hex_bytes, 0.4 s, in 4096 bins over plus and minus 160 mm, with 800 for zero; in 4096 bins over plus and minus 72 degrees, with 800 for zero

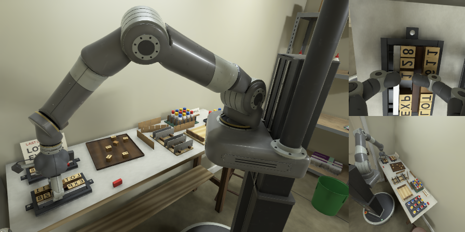R -397 539 521, -11 99 -2, -64 -6 76, 18, tips 0 -22 158, 30 117 164, 0 19 160, -30 115 165. Base. Camera 571, 2 39 92, 100 -6 0

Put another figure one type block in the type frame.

840806822800800800E6B800800800800800800800800800800800800800800800
